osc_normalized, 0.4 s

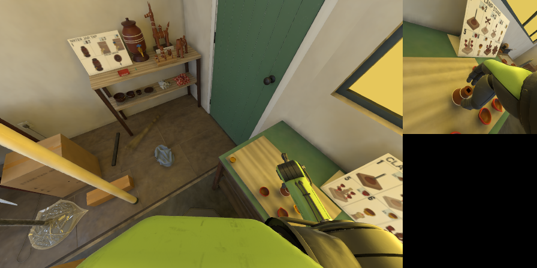R 278 -417 916, 0 -1 -100, -27 -96 1, 47, tips 15 16 124, 24 77 125, 6 78 126, -10 40 66. Base. Camera 121 2 1584, 56 2 -83, 3 -100 0

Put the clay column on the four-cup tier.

[-0.004, -0.003, -0.037, 0.000, 0.000, 0.000, 0.02, 0.000, 0.000, 0.000, 0.000, 0.000, 0.000, 0.000, 0.000, 0.000, 0.000, 0.000, 0.000, 0.000, 0.000, 0.000]
